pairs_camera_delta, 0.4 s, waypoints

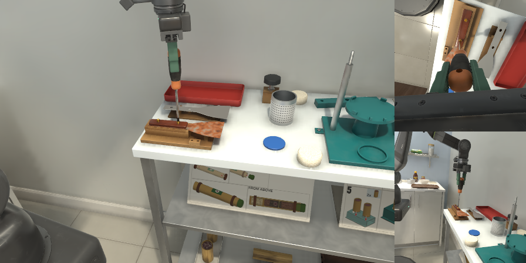R -56 -163 709, 4 82 58, -12 -57 81, 31. Base. Camera 492, -5 -82 -58

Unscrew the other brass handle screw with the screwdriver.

position x=-1 y=-1 z=+2 rotation rx=-2.1 ry=-33.9 rz=-23.9 grip=-31 | base forward=+1 left=+0 turn_left=+0.0
